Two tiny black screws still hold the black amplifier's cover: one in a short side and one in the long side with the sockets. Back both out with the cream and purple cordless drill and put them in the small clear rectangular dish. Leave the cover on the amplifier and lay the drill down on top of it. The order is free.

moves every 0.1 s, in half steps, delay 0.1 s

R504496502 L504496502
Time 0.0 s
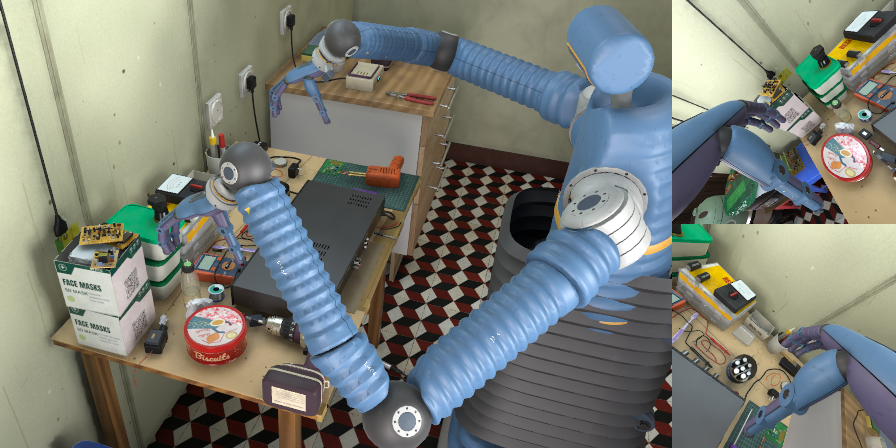C536 R484695634500600500405500531116t515473639i523611642m506611642r489611637e586680715 L444698497500600500595500468116t515527639i523389642m506389642r489388637e532725426

L513504500t500497501i500504500m500504500r500504500
L528516497499500502500t500494502i500507500m500507500r500507500
L545530492t500491502i500510500m500510500r500510500
R502496501 L559544488t500490501i500510500m500510500r500510500
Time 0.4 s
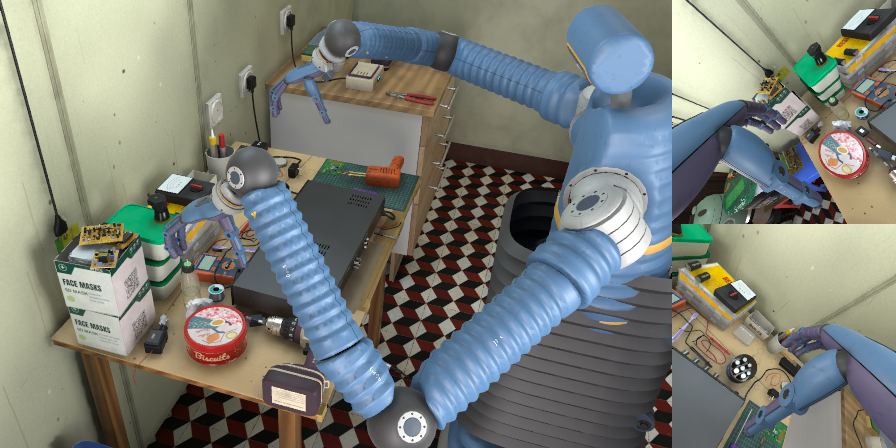C536 R484695634500600500405500531116t515473639i523611642m506611642r489611637e586680715 L448700497500600500595500469112t515522640i523395642m506395642r489394637e534727424

L570554486497500501500t500492503i500510500m500510500r500510500
L577560487t500496501i500505500m500505500r500505500
L581562487499500502500t500497502i500504500m500505500r500505500
L582564485499500502500t500497499i500501500m500501500
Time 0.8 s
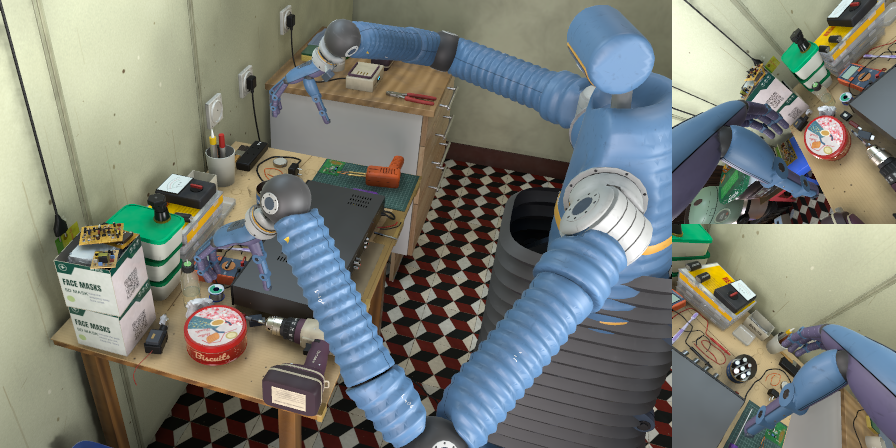C536 R484695634500600500405500531116t515473639i523611642m506611642r489611637e586680715 L462712494498600499595501469092t515513643i523406642m506405642r490405637e546732413

L584564486497500501500t500497500i500505500m500503500r500502500
L582564485497500501500t500507498i500501500m500501500
L582562485t500505498e584524457
L579562486497500501500t500500499i500499500e584528466
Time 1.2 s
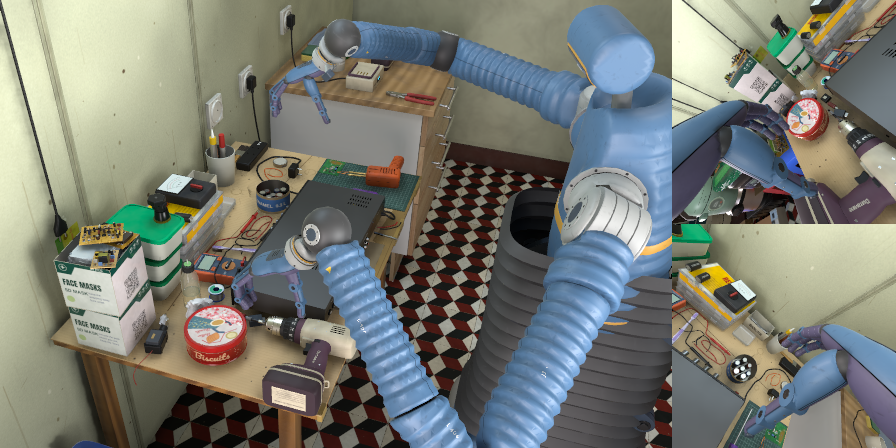C536 R484695634500600500405500531116t515473639i523611642m506611642r489611637e586680715 L478726490496600497595503469092t515516643i523409642m506408642r490407637e564736401

L575558486t500494501e581530472
L572554487497500501500t500493500
L565548488
L551538490
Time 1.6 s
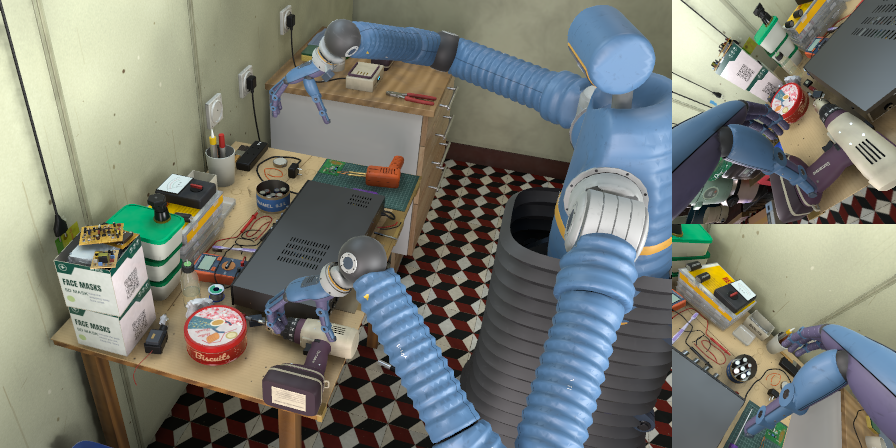C536 R484695634500600500405500531116t515473639i523611642m506611642r489611637e586680715 L493739487495600496595503469088t515511642i523408642m506408642r490407637e582742394

L534524494
L516510499
hold
R504498502
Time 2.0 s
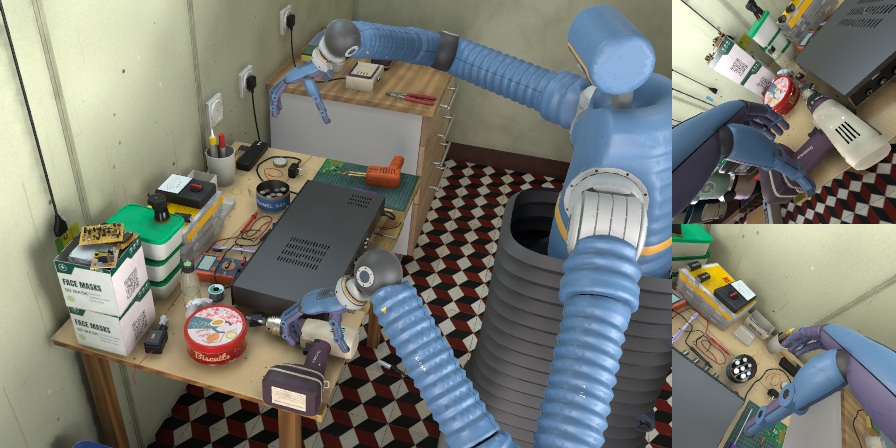C536 R484695634500600500405500531116t515473639i523611642m506611642r489611637e586680715 L499744485495600496595503469086t515509641i523408642m506408642r490407637e591746393

hold
hold
R502496501 L504496500499500502500
L504506502
L502522501
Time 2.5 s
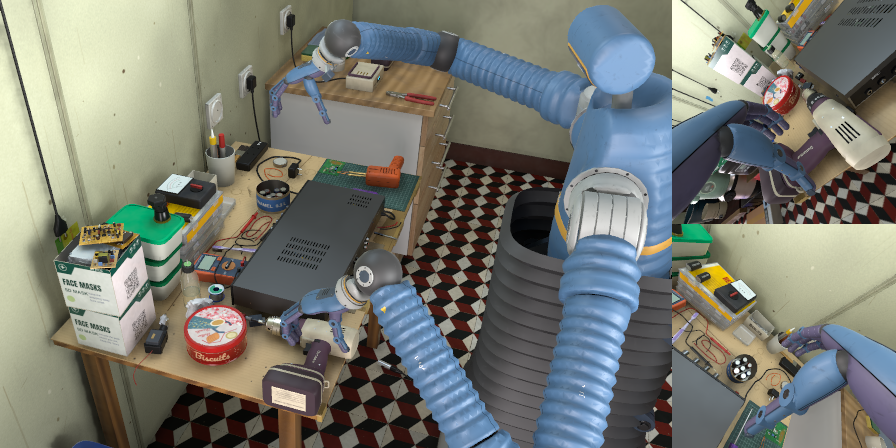C536 R484695634500600500405500531116t515473639i523611642m506611642r489611637e586680715 L499744485495600496595503469086t515509641i523408642m506408642r490407637e591746392

L502542501
L502554501
L502560501
L502556501
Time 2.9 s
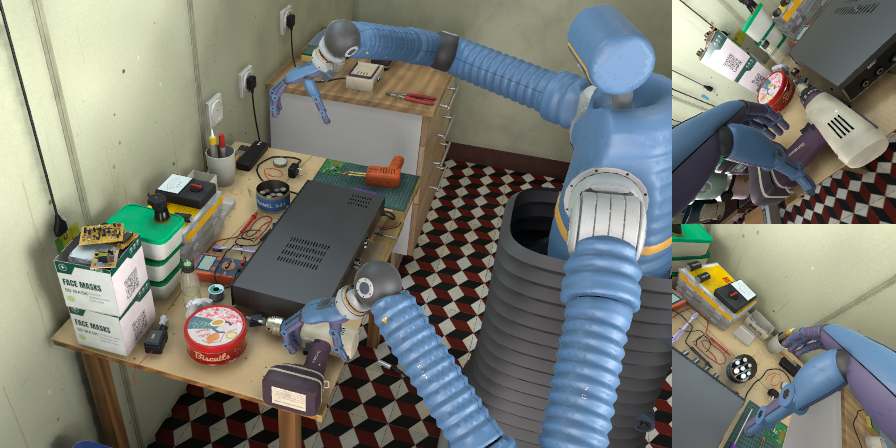C536 R484695634500600500405500531116t515473639i523611642m506611642r489611637e586680715 L499752485495600496595503468086t515509641i523408642m506408642r490407637e596750393

L502548501t500497500i500504500m500503500r500504500
L502536501t500496500i500505500m500505500r500505500
L502522501t500496500i500505500m500505500r500505500
Lt500495501i500505500m500505500r500505500
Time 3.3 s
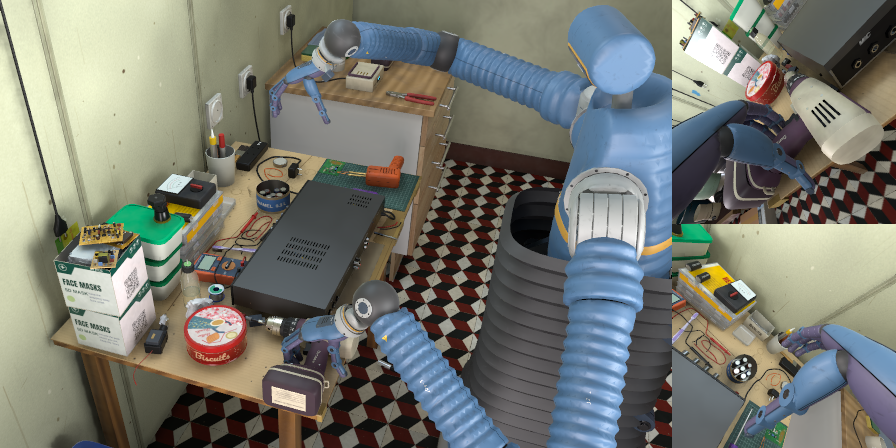C536 R484695634500600500405500531116t515473639i523611642m506611642r489611637e586680715 L499763485495600496595503469081t515507641i523412642m506411642r490411637e601754395

Lt499495501i500505500m500505500r500505500
Lt499495501i500505500m500505500r500505500
Lt500495501i500505500m500505500r500505500
Lt500495501i500505500m500505500r500505500
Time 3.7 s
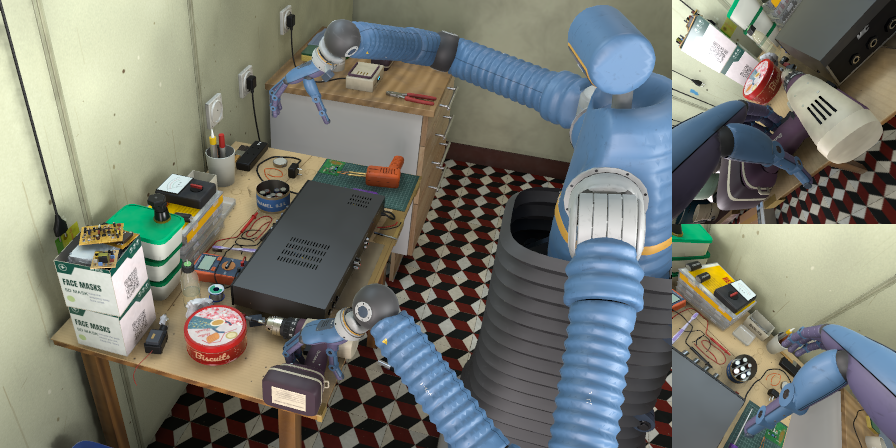C536 R484695634500600500405500531116t515473639i523611642m506611642r489611637e586680714 L499764485495600496595503469068t515500643i523418642m506417642r490417637e602755395

Lt500496501i500505500m500505500r500505500
Lt500496500i500505500m500505500r500505500
Lt500496500i500505500m500505500r500505500
Lt500496500i500501500m500505500r500505500
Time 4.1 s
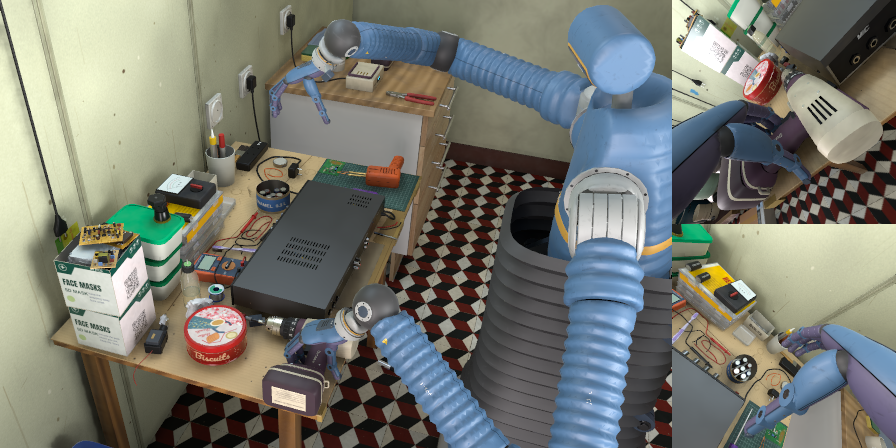C536 R484695634500600500405500531116t515473639i523611642m506611642r489611637e586680715 L499764485495600496595503469057t515496644i523424642m506424642r490424637e602755395

L504496502t500501500i500499500m500505500r500505500
Lm500505500r500505500
Lm500505500r499500500
Lm500505500r500499500
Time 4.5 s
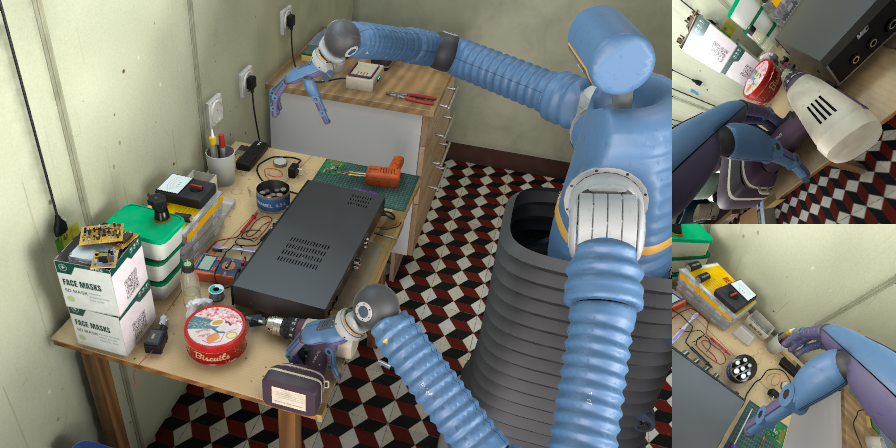C536 R484695634500600500405500531116t515473639i523611642m506611642r489611637e586680715 L499764485495600496595504469052t515495644i522424642m506430642r490429638e602755395

Lm500505500
Lt500495501i500503499m500501499r500501499
Lt501482502i500510498m500504498r500503499
Lt501470502i499516497m500507497r500504499
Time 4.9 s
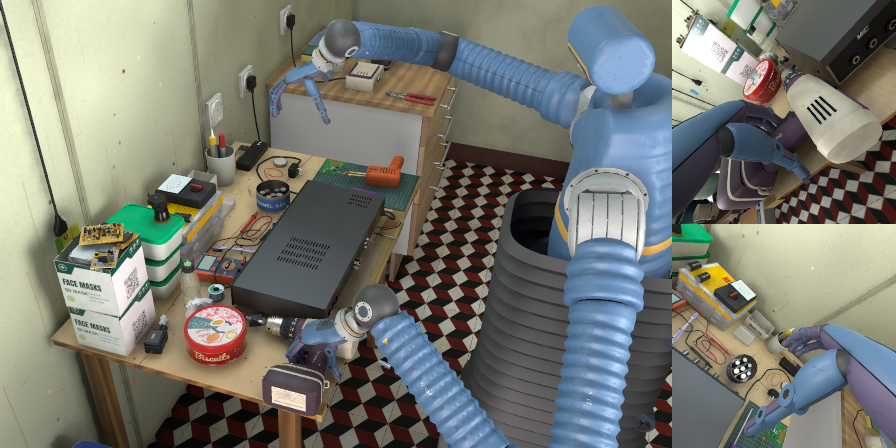C536 R484695634500600500405500531116t515473639i523611642m506611642r489611637e586680715 L499764485495600496595503469050t515494644i522424642m506434643r489428638e602755395

L502496501t501468501i499516496m500509496r500505499
Lt501468500i499516496m500512496r500506499
Lm500512496
Lr500506498
hold
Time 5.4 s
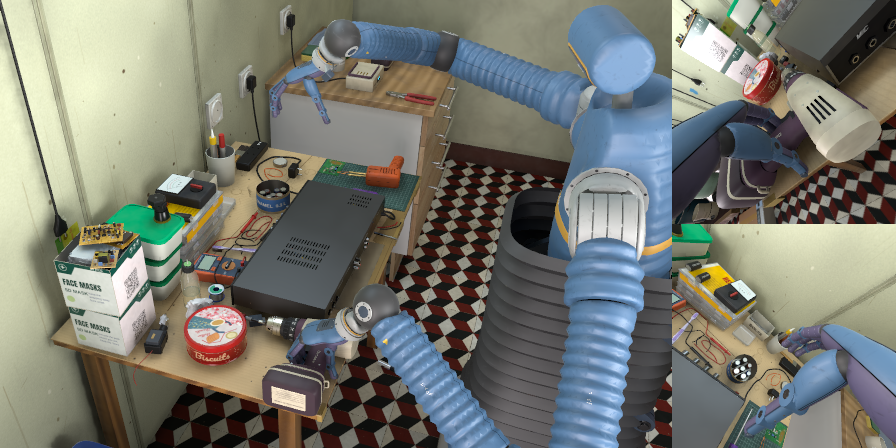C536 R484695634500600500405500531116t515473639i523611642m506611642r489611637e586680715 L499764485496600496595503469039t515487645i522429641m506436642r489430637e602755395

hold
Rt506504502i500503499m500501500
Rt535525504i501515495m500511500r500504500
Rt565563492i503534483m499530496r498516497
Rt563596468i503536479m499543488r496528492
Rt520608448i502529479m498538484r494536484
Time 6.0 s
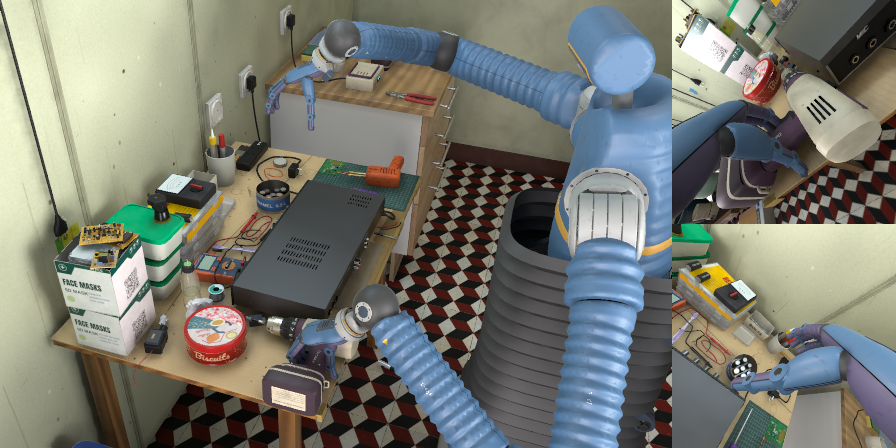C536 R484695634500600500405500531103t572518637i525638631m506635640r488624636e586680715 L499764485496600496595503469039t515487645i522429641m506436642r489430637e602755395

Rt479583454i501516486m499523485r495531480
Ri501508491m499512490r497517486
Rt482513495i501501498m500504496
Rt494497507i501490510m500475515r500489510
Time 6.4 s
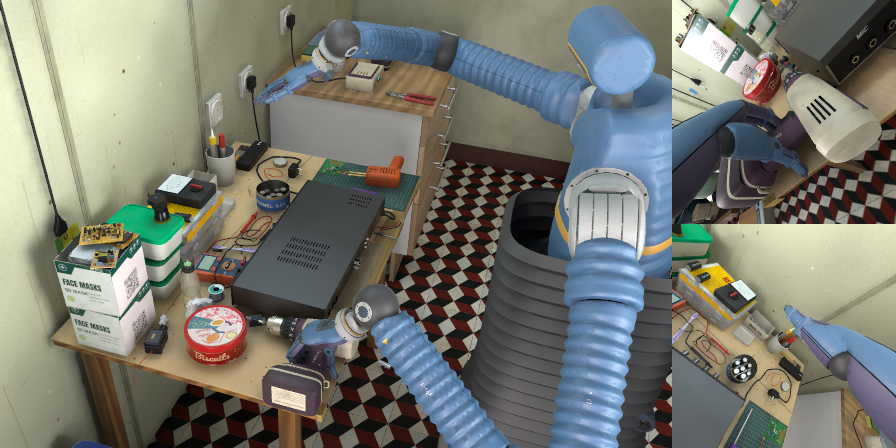C536 R484695634500600500405500531031t566618584i527660612m504668622r482660615e586680714 L499764485496600496595503469039t515487645i522429641m506436642r489430637e602755395

Rt492487516i502481517m500403520r503434528
Rt484480518i502467524m501370471r508380496
Rt475479515i502475517m501405427r508391440
Rt481486507m501466433r503444426
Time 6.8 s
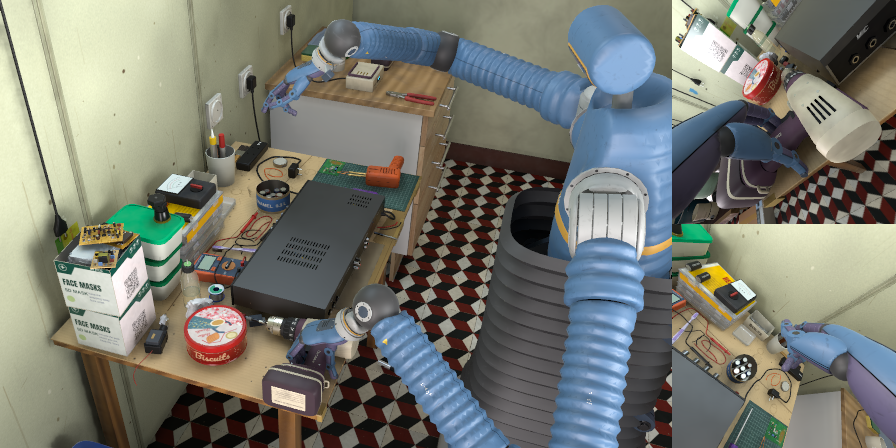C536 R484695634500600500405500531000t551602603i529632635m505542618r491554629e586680715 L499764485496600496595503469039t515487645i522429641m506436642r489430637e602755395

Rt489494501i500491504r501492453
Rt496496500m500501492r501502485
Rr500502494
R503498495498502499500 L499484502
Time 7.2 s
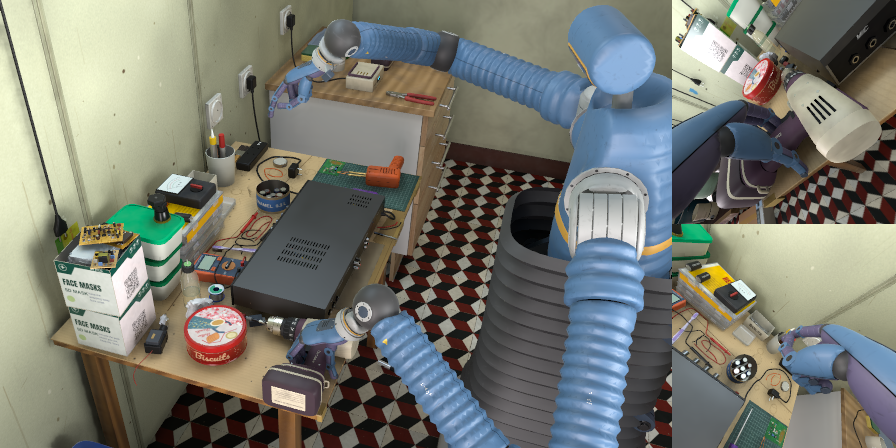C536 R484695634500600500405500531000t535591607i530619641m505531568r491528563e586680715 L499764485496600496595503469039t515487645i522429641m506436642r489430637e602755395

R500500480493506497500 L500462500
R499502464488512492500 L497444492498506504500t501472499r501506499
R500504452483516490500 L489436475497516505500
R499506440481518489500 L482438458498524510500
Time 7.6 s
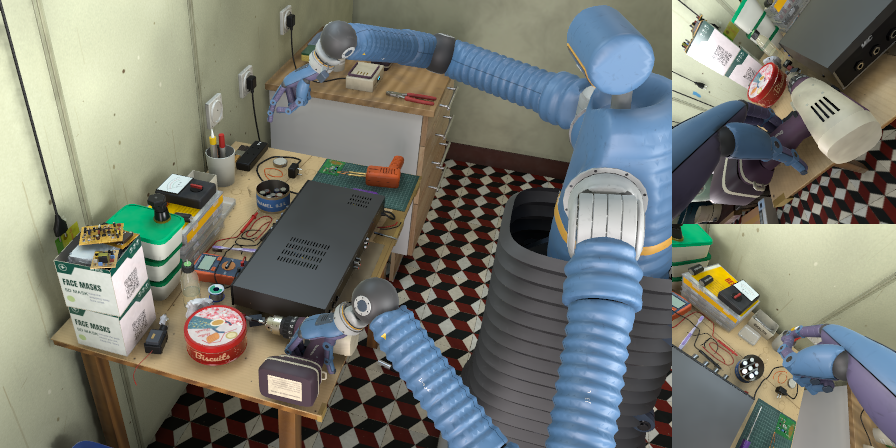C536 R483696629504600494407506537000t535590607i530619641m505531568r491529561e583681712 L498759484495600495594503466037t515484646i522428642m506436642r489431637e600753394

R497508435477522487500 L476454447499532513500t500476499i499519495r500506499
R497508430475524486500 L473470439498536514500
R496510428476524485500 L474482437498536514500
R496512428476522485500 L473480439498536514500
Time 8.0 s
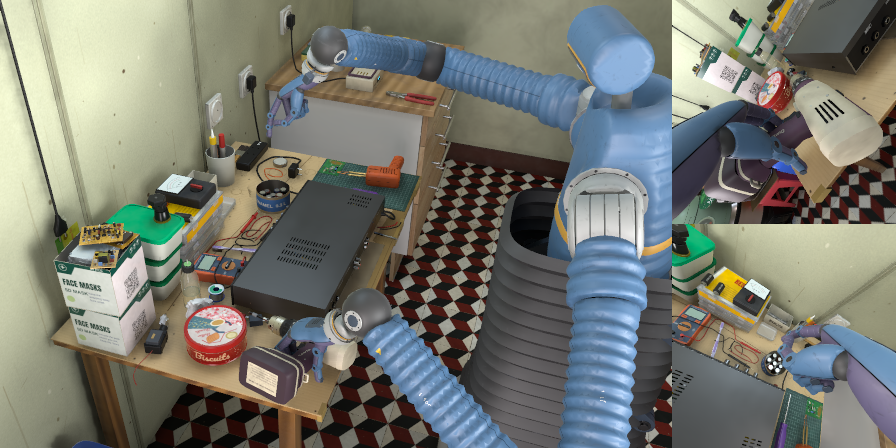C536 R483698614511597476415521549000t535590607i530619641m505531568r491529561e575684704 L492753473487599494583508445037t515484645i522427643m506436642r490432638e604746388

R499510427475522486500e467508458 L471480443498536514500
R498510428475524486500e471498462 L470480451498536514500
R498508428475524486500e470506460 L468480465499536513500
R498512428474524484500 L465480475499536513500
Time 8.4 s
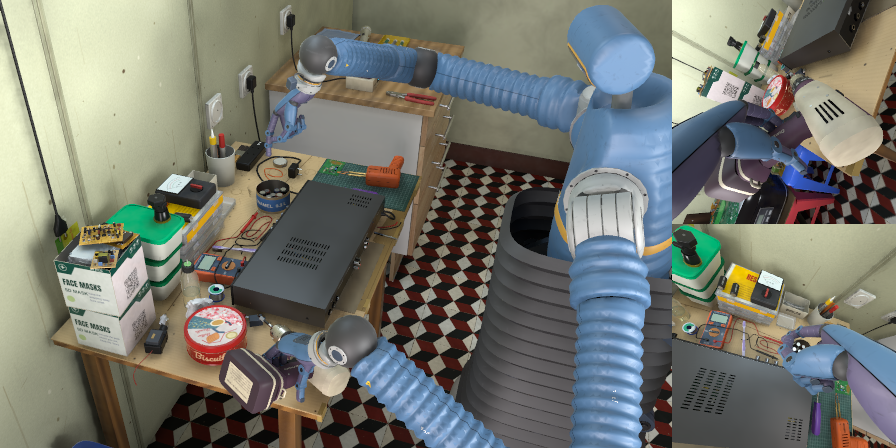C536 R481700597515590458427539557000t535590607i530619641m505531568r491529561e568685696 L485751462477597496565512425037t515484645i522427643m506436642r490432638e609743386

R498512428474524486500 L464480479500536513500
R498512428475524486500 L464480479500536513500
R501512428475524486500 L464478479500536513500
R501510426475522486500 L466480484499536513500
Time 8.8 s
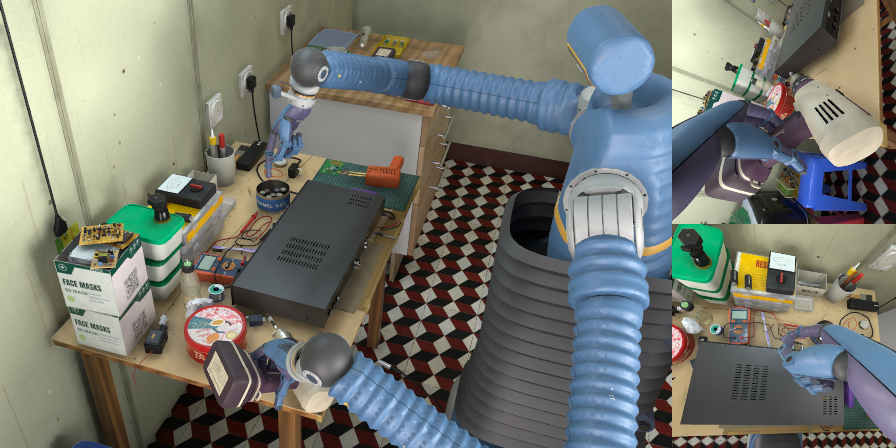C536 R480703581515579440442556560000t535590607i530619642m505531568r491529561e563691688 L476750457469595501542515410037t515484645i522427643m506436642r490432638e605739384

R501512428476522485500 L467480491499536513500
R499512427474524484500 L466482502499536513500
R501512428474524486500 L465480508499536513500
R501512428475524486500 L467480514499536511500i499519494m499510496
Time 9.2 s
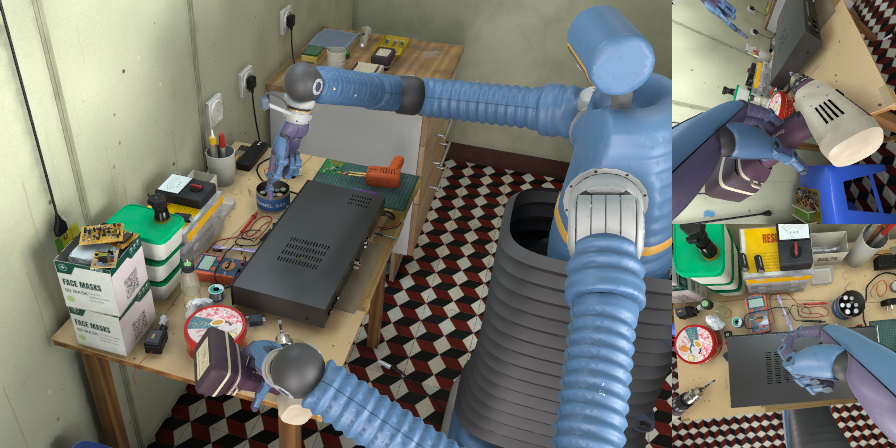C536 R479705564512565425459572556000t535590607i530619642m505531568r491529561e558699679 L468748456461592507516514402037t515484645i523427643m506436642r490432638e598735384

R501512426475524486500 L469478514499536511500
R501510426475524486500e487554448 L469480514499536511500
R501512426474524486500 L470484517499536511500
R502512424474522486500 L476490524498534508500m500509497
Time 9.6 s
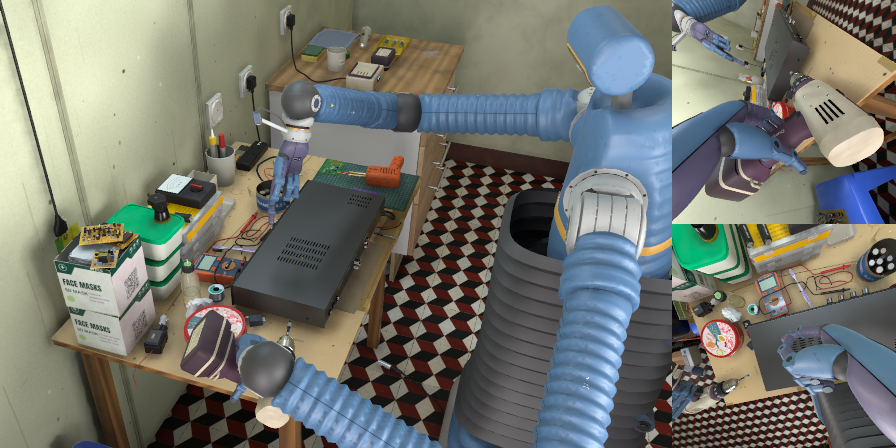C536 R478708548503550414476584548000t535590607i530619642m505531568r491529561e556708670 L460746460457589515489511401037t515484645i523427643m505437642r490432638e588732386

R501512426475522486500 L483496532498530508500
R504512425475524486500 L491500533499524506500
R504512425475524486500 L495500529500518504500
R505512423475524486500 L500494520502510501500
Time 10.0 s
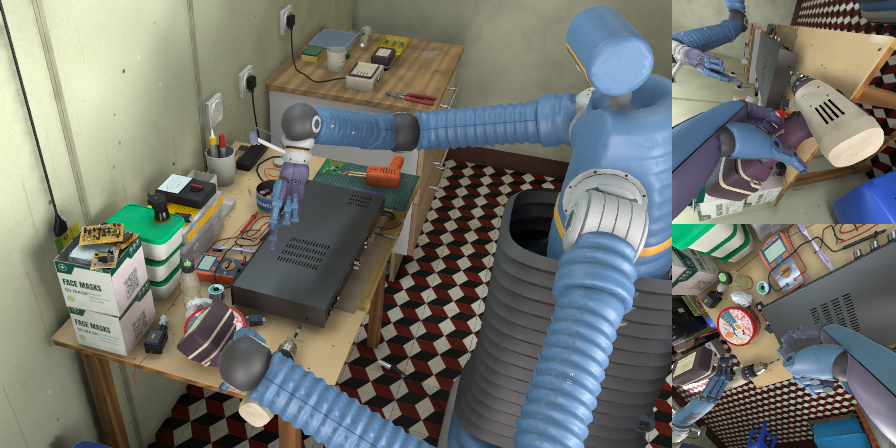C536 R477710532493534406493593535000t535590607i530619642m505531568r491529561e554718661 L456748466455587522468507405037t515484645i523427643m506437643r490432638e579732390

R502512424475524486500 L502492510
R502512424474524486500
R503512422474524484500e505556432
R503512422476524485500 L504486500
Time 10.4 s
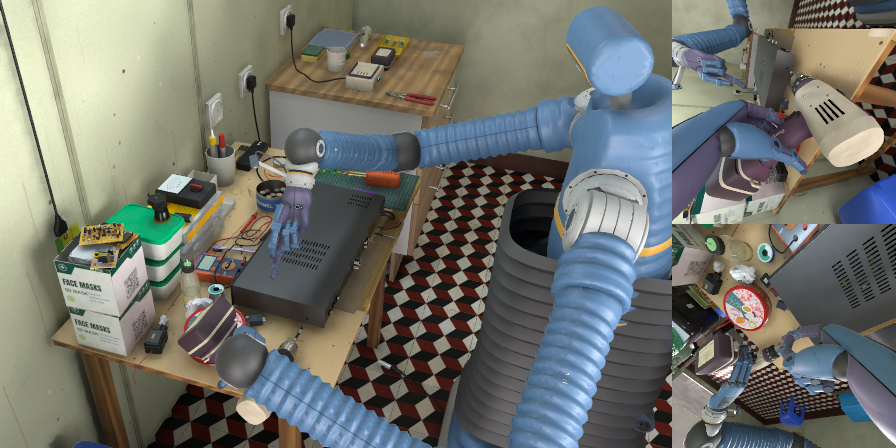C536 R476713515479519404507598517000t535590607i530619642m505531568r491529561e554728651 L455749468455586523466507406037t515484645i523427643m506437643r490432638e577733392

R503514418475524486500e501530445
R498528418478520490500e491494467
R490548422487512494500e479462479 L504488500502502496500
R484556431495504497500e473446481
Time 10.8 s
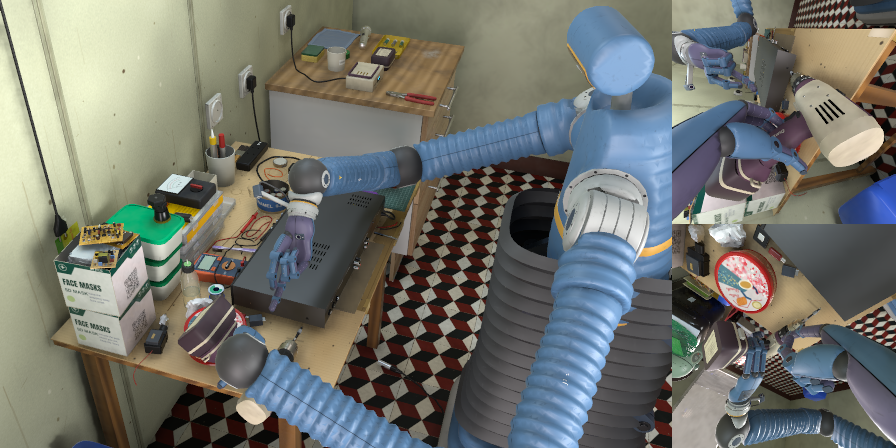C536 R474718498466506406518598500000t535589607i530619642m505531568r491529561e554734641 L455749468455586523466507406037t515484645i523427643m506437643r490432638e577733392

R482558443e473444478
R485546456e477448478
R490534469e481454478
R495520482e487468481
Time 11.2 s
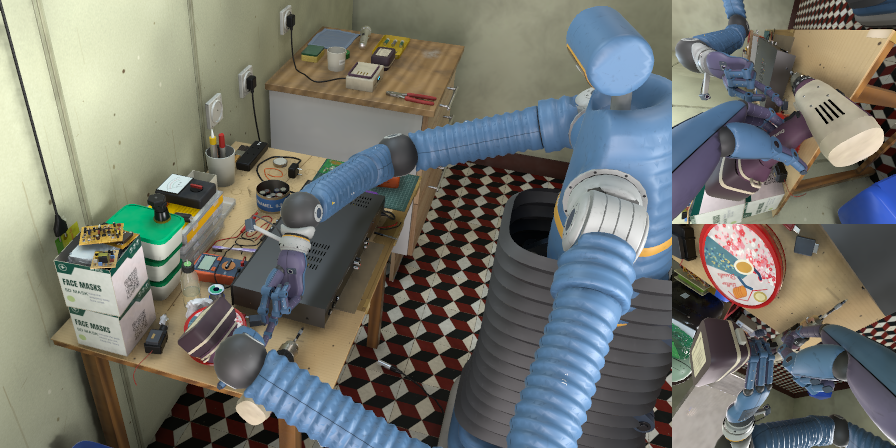C536 R470729486465505406518598498000t535589607i530619642m505531568r491529561e549723638 L455749468455586523465507407037t515484645i523427643m506437643r490432638e576733392

R499508493e493486486
hold
hold
hold
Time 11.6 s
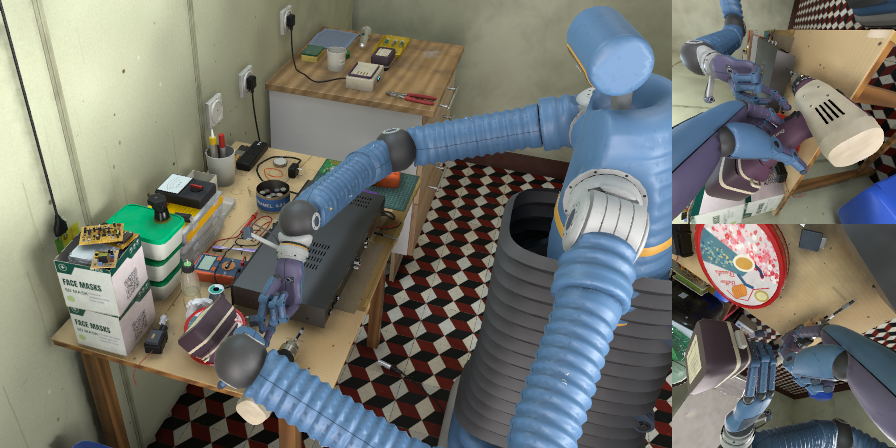C536 R469732484465505406518598499000t535589607i530619642m505531568r491529561e548718637 L455749468455586523465507407037t515484645i523427643m506437643r490432638e576733392

Lt500477499m500508497r499505499
hold
R504494502 L506486501
R505492503 L507484499
L507484499
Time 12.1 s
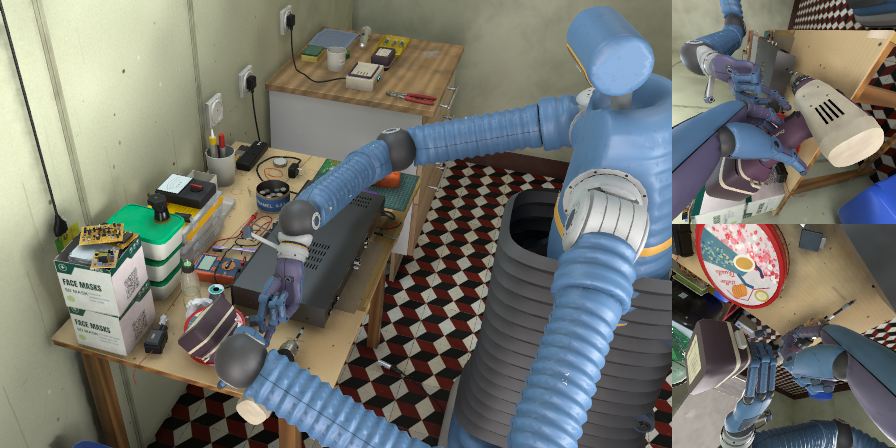C536 R469731484465505406518598499000t535589607i530619642m505531568r491529561e548718637 L455749468455586523465507407038t515485645i523427643m506437643r490432638e577733392

hold
R504494502
hold
hold
R503496503 L506486507
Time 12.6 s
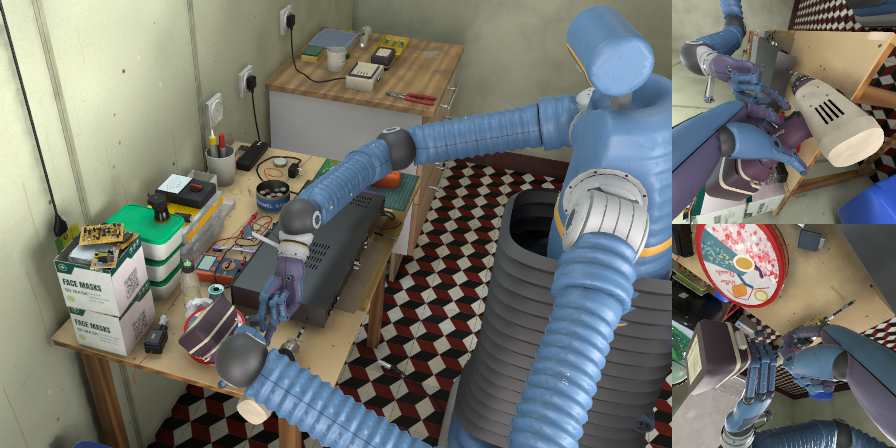C536 R470731484465505406518598499000t535589607i530619642m505531568r491529561e548718638 L456748468455586523465507407038t515485645i523428643m506437643r490432638e577733391

R504496506e496488498 L508488517503498499500e498504504
R505496509e494478504 L511488523504498500500
R504494511e494476504 L511490523504500502500
Re496486498 L510490516t501476500m500507498
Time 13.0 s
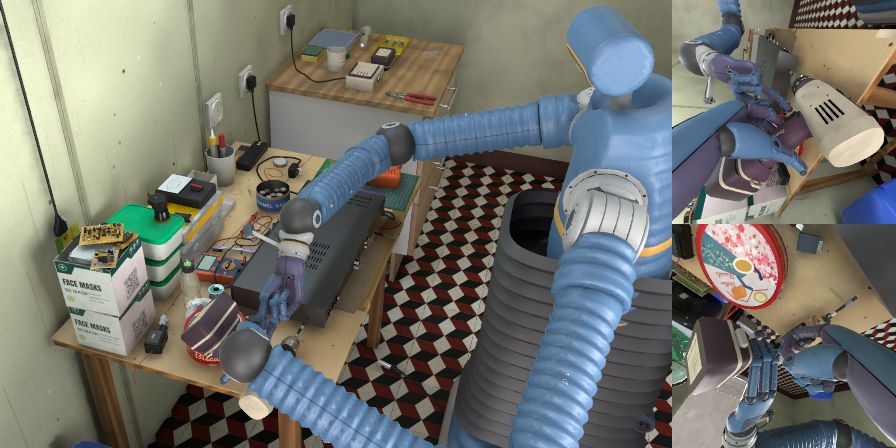C536 R470731486465505406518598499000t535589607i530619642m505531568r491529561e547715639 L456748471454586523466507406038t515485645i523428643m506437643r490432638e577733391

hold
L504488500
hold
R504494502
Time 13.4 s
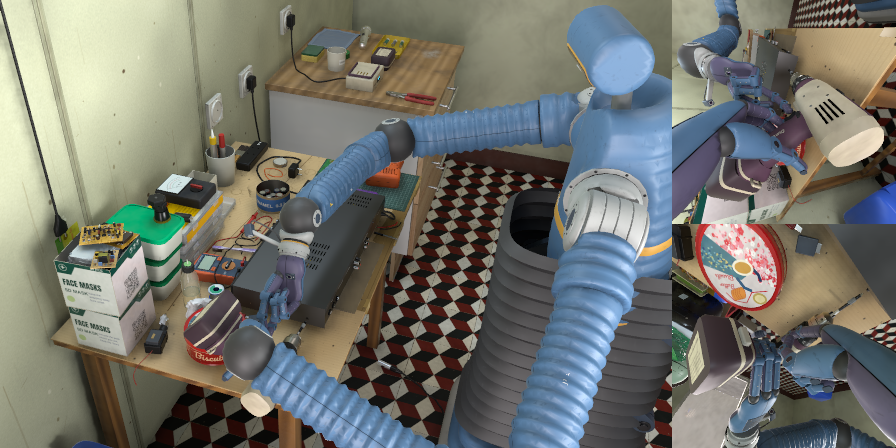C536 R470731486465505406518598499000t535589607i530619642m505531568r491529561e547713640 L457748473453585523465506407037t515484645i523428643m506437643r490432638e577734392

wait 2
R504496506
R508496512e498494504 L504488502
R508494512497500501500e497484507 L503488503
Re495478502
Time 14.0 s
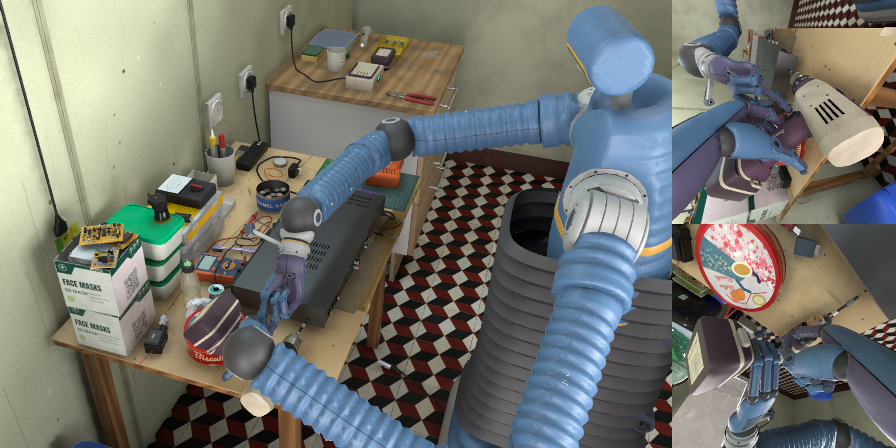C536 R470731487465505406518598499000t535589607i530619642m505531568r491529561e547712642 L457748473453585523465507407037t515484645i523428643m506437643r490432638e577734392

R502496501e494480493 L505486503
R503496499e493480490 L505488503
Re494486489 L505488503
hold
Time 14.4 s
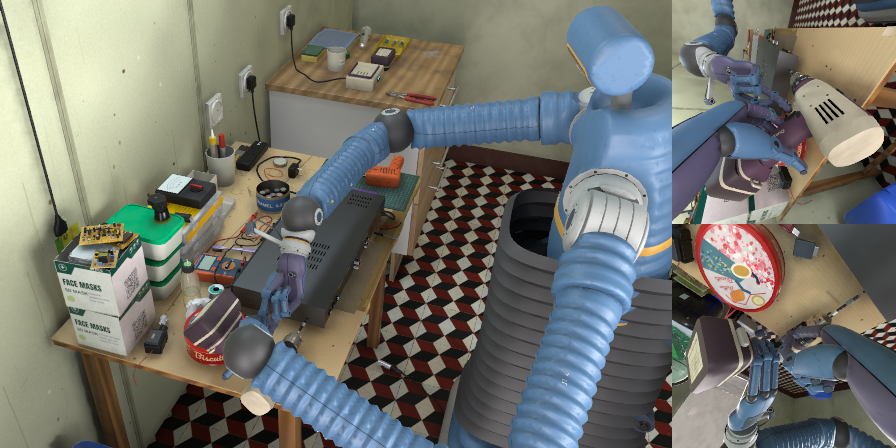C536 R470731488465504406518598498000t535589607i530619642m505531568r491529561e546707643 L457748473453585523465506407037t515484645i523428643m506437643r490432638e577734392

R502494501
hold
hold
L505488503
hold
